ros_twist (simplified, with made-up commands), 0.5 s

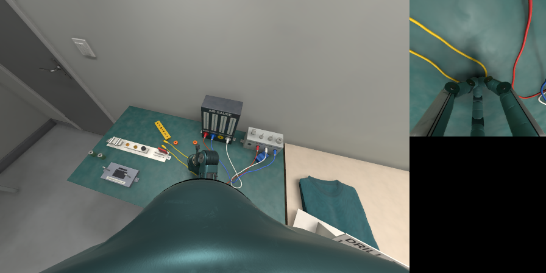R 352 2 817, -4 -9 -100, -54 -83 10, 0, tips 0 -6 153, 6 4 153, -7 4 152. Base. Camera 100 -5 1552, 55 -4 -83, -7 -100 0

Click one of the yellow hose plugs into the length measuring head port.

twist: {linear: {x: -0.097, y: -0.076, z: 0.001}, angular: {x: -0.11, y: 0.08, z: 0.00}}
gripper: {position: 0.000}
thumb: {thumb_x: 0.000, thumb_y: 0.000, thumb_z: 0.000}
index: {index_x: 0.000, index_y: 0.000, index_z: 0.000}
middle: {middle_x: 0.000, middle_y: 0.000, middle_z: 0.000}
cmd_vel: {linear: {x: 0.000, y: 0.000}, angular: {z: 0.000}}
